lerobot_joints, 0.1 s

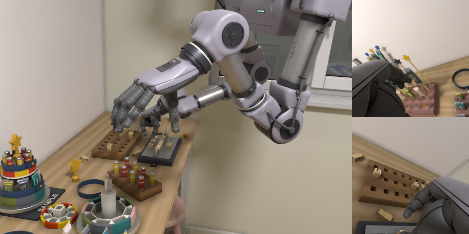R joints -31 1 103 -42 -60 79, 247 -370 106, -1 -7 -100, 48 -88 6, 10, tips 15 28 124, 22 64 126, 5 44 68, -12 41 60, -28 39 54. L joints 3 -5 138 -3 -94 -3, 439 260 394, 17 0 -99, -99 0 -17, 96, tips 15 12 123, 26 -105 124, 5 -106 125, -16 -106 122, -40 -102 103. Torso joints 749. Base. Camera 604 833 620, -34 -88 -33, -94 35 5
{"right_j1.pos": -31.0, "right_j2.pos": 0.6, "right_j3.pos": 102.7, "right_j4.pos": -42.0, "right_j5.pos": -59.5, "right_j6.pos": 79.2, "right_grip.pos": 11, "right_thumb_x.pos": 14.9, "right_thumb_y.pos": 28.4, "right_thumb_z.pos": 124.0, "right_index_x.pos": 22.0, "right_index_y.pos": 64.1, "right_index_z.pos": 125.9, "right_middle_x.pos": 5.0, "right_middle_y.pos": 43.6, "right_middle_z.pos": 67.5, "right_ring_x.pos": -11.5, "right_ring_y.pos": 41.3, "right_ring_z.pos": 60.3, "right_little_x.pos": -27.5, "right_little_y.pos": 39.4, "right_little_z.pos": 54.1, "left_j1.pos": 3.0, "left_j2.pos": -4.5, "left_j3.pos": 138.0, "left_j4.pos": -3.3, "left_j5.pos": -94.1, "left_j6.pos": -3.3, "left_grip.pos": 100, "left_thumb_x.pos": 15.0, "left_thumb_y.pos": 12.0, "left_thumb_z.pos": 123.1, "left_index_x.pos": 25.9, "left_index_y.pos": -105.4, "left_index_z.pos": 124.4, "left_middle_x.pos": 5.0, "left_middle_y.pos": -106.2, "left_middle_z.pos": 125.3, "left_ring_x.pos": -16.1, "left_ring_y.pos": -106.3, "left_ring_z.pos": 121.7, "left_little_x.pos": -39.7, "left_little_y.pos": -102.0, "left_little_z.pos": 103.2, "t1.pos": 749.4, "forward.pos": 0.0, "left.pos": 0.0, "turn_left.pos": 0.0}

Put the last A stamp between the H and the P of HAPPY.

{"right_j1.pos": -20.6, "right_j2.pos": 1.2, "right_j3.pos": 94.5, "right_j4.pos": -40.9, "right_j5.pos": -70.4, "right_j6.pos": 90.7, "right_grip.pos": 11, "right_thumb_x.pos": 14.9, "right_thumb_y.pos": 29.3, "right_thumb_z.pos": 124.0, "right_index_x.pos": 21.8, "right_index_y.pos": 64.6, "right_index_z.pos": 125.9, "right_middle_x.pos": 5.0, "right_middle_y.pos": 43.6, "right_middle_z.pos": 73.5, "right_ring_x.pos": -11.7, "right_ring_y.pos": 40.0, "right_ring_z.pos": 64.5, "right_little_x.pos": -27.6, "right_little_y.pos": 38.6, "right_little_z.pos": 57.2, "left_j1.pos": 2.9, "left_j2.pos": -4.4, "left_j3.pos": 138.1, "left_j4.pos": -3.3, "left_j5.pos": -94.2, "left_j6.pos": -3.2, "left_grip.pos": 100, "left_thumb_x.pos": 15.0, "left_thumb_y.pos": 12.0, "left_thumb_z.pos": 123.1, "left_index_x.pos": 25.9, "left_index_y.pos": -105.4, "left_index_z.pos": 124.4, "left_middle_x.pos": 5.0, "left_middle_y.pos": -106.2, "left_middle_z.pos": 125.3, "left_ring_x.pos": -16.1, "left_ring_y.pos": -106.3, "left_ring_z.pos": 121.7, "left_little_x.pos": -39.7, "left_little_y.pos": -102.0, "left_little_z.pos": 103.2, "t1.pos": 749.4, "forward.pos": 0.0, "left.pos": 0.0, "turn_left.pos": 0.0}
